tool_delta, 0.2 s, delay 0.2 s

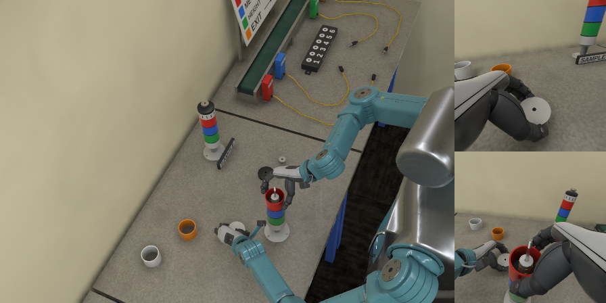R 8 1349 852, -38 86 -35, -67 1 74, 67, tips 15 6 124, 21 87 125, 4 88 126. L -124 1529 847, 20 79 58, 94 0 -33, 52, tips 15 -13 125, 22 -79 125, 4 -81 125. Base. Camera 1554, -8 79 61, 100 10 0

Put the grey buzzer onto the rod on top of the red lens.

R482506471500498500501t500499500i500501500m500500500 L523500470501500499484t501481497i499514498m500508499 B500500500
